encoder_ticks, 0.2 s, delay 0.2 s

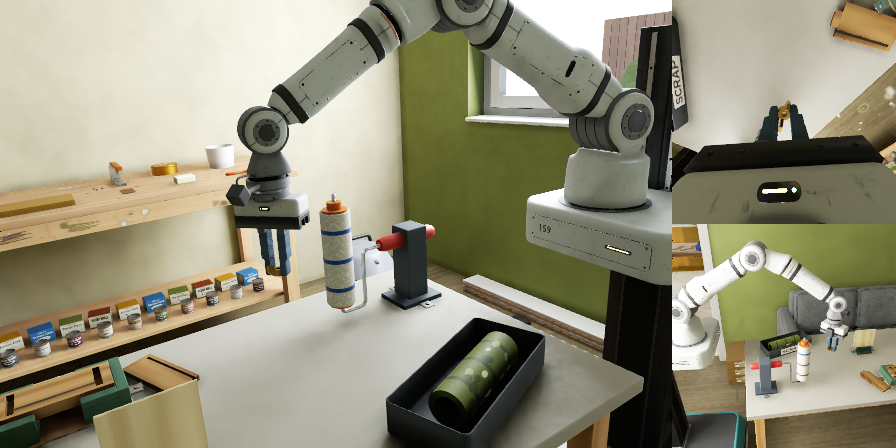R joints 9 51 73 0 56 -55, 715 -105 166, 1 0 -100, 72 -69 1, 16. Torso joints 570. Base. Camera 951 632 467, -41 -86 -29, -89 45 -8
2151,2624,2882,2047,2683,1421,16,570,0,0,2048

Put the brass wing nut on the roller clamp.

2188,2470,3013,2047,2707,1250,0,570,0,0,2048
